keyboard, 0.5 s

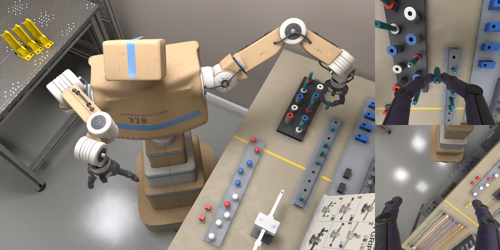R -331 1108 427, 0 100 0, 99 0 12, 126, tips 0 -74 146, 0 74 147. L 481 1362 848, 1 100 0, 89 -1 -46, 8, tips 0 12 146, 0 -13 146. Base. Camera 2365, -7 87 49, 100 8 0

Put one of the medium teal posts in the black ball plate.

L> a99 r3 w36 x8
